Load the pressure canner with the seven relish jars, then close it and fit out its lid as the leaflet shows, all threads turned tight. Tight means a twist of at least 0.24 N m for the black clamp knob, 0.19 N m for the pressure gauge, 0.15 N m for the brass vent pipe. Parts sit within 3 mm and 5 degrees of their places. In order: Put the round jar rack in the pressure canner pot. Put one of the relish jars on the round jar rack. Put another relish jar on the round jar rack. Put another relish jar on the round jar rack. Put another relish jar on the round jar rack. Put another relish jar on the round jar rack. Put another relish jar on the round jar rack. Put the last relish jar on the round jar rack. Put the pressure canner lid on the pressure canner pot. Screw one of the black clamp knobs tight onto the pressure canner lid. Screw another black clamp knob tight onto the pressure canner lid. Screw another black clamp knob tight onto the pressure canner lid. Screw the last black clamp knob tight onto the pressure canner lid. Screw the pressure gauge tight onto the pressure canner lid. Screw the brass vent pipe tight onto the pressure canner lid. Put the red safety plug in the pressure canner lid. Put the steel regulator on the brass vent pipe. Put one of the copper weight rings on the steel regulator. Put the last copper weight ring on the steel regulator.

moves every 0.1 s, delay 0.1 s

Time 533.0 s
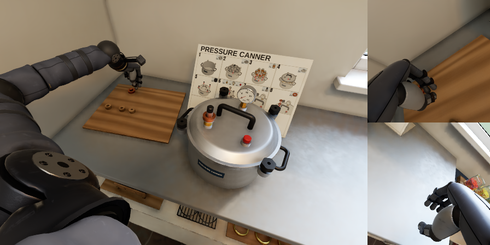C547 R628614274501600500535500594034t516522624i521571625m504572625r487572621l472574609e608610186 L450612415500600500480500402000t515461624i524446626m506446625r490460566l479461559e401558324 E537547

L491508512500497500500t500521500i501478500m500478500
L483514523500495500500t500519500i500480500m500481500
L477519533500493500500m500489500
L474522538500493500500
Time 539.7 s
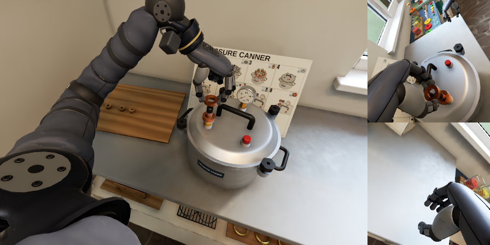C547 R628615274500600500535500594034t516522624i521571625m504572625r487572621l472574609e608610185 L521569339501600498400501506028t515477624i524434626m506433625r490457556l478458551e436572344 E537547

L500518500
L500519500t501485496i499508497m500508497
L500517500t501487498i499507498m500507498
L500513500
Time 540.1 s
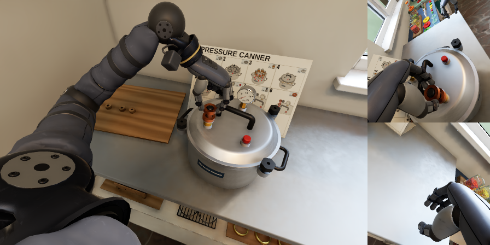C547 R628615274500600500535500594034t516522624i521571625m504572625r487572621l472574609e608610185 L521577339501600498400501506028t515477624i523434625m506433625r490457556l478458551e432576342 E537547

L500508500
Lt501486497
hold
hold
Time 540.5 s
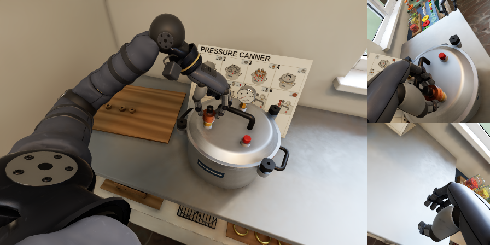C547 R628615274500600500535500594034t516522624i521571625m504572625r487572621l472574609e608610186 L521581339501600499400502506029t515478625i523434625m506433625r490457556l478458551e431577341 E537547

Lt500493499i500503499m500503499
Lt500501500i500501500m500501500
Lt500502500i500499500m500499500
Lt500502500i500497500m500497500
Lt500503500i500496500m500496500
Lt500506500i500491500m500491500r500501502l500501501
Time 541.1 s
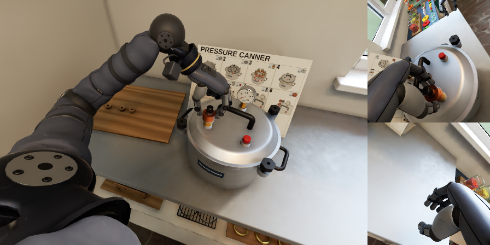C547 R628615274500600500535500594034t516522624i521571625m504572625r487572621l472574609e608610185 L521581339501600498400501506033t514480625i524433625m506432626r490457556l478458551e431577341 E537547

Lt501504500i500492500r500504503l500500503
Lr500501505l500501503
Lr500501504l501502506
Lt500499500i500499500r500499505
